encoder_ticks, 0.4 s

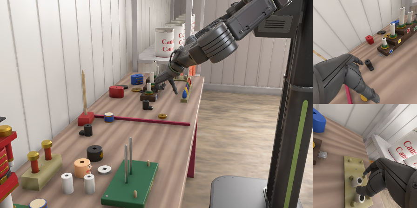R joints 36 70 -73 91 24 -49 93, 465 -469 60, 0 0 -100, 76 -65 0, 22, tips 12 15 104, 13 63 106, 5 36 62, -8 34 55, -18 33 50. L joints 52 49 -90 112 22 -47 81, 454 99 103, -6 -27 -96, -99 17 2, 61, tips 13 10 103, 12 -89 104, 5 -36 62, -8 -34 56, -18 -33 50. Torso joints 766. Base. Camera 249 1355 507, 18 -92 -34, -98 -19 1
2454,2846,1221,3088,2319,1486,3110,22,12,15,104,13,63,106,5,36,62,-8,34,55,-18,33,50,2638,2604,1026,3327,2303,1516,2971,61,13,10,103,12,-89,104,5,-36,62,-8,-34,56,-18,-33,50,766,0,0,2048

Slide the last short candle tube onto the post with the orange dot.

2443,2821,1220,3059,2300,1497,3122,10,12,22,104,13,52,106,5,37,63,-9,34,55,-18,33,50,2638,2604,1026,3327,2303,1516,2971,61,13,11,104,12,-89,104,5,-37,62,-8,-34,55,-18,-33,50,766,0,0,2048
